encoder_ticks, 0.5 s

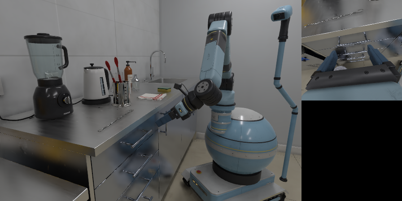R joints -41 43 2 94 -67 65 -50, 807 351 145, 58 -57 -58, -70 -71 0, 94. Camera 1121 1034 407, -34 -91 -23, -93 36 -2
1578,2536,2073,3116,1286,2784,1484,94

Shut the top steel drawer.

done
